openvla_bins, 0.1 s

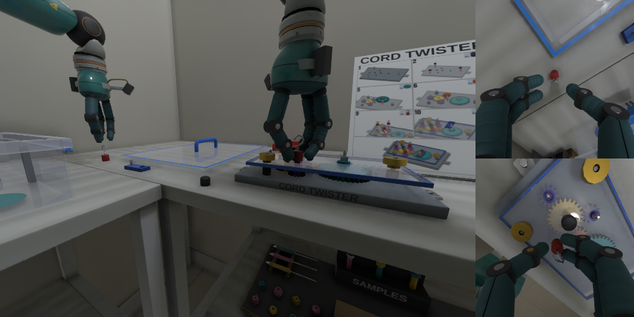R 93 -13 270, 4 98 21, 90 -13 42, 15, tips 0 -17 145, 12 16 146, -12 16 146. L -346 -60 433, 0 98 20, 40 19 -90, 30, tips 0 24 146, 12 -23 147, -12 -23 147. Base. Head 28 12. Camera 98, 0 -98 -21

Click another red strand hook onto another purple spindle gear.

128 128 128 128 128 128 29 128 129 128 128 127 128 128 127 128 128 129 128 128 128 128 58 128 126 128 128 130 128 128 130 128 128 128 128 128 128
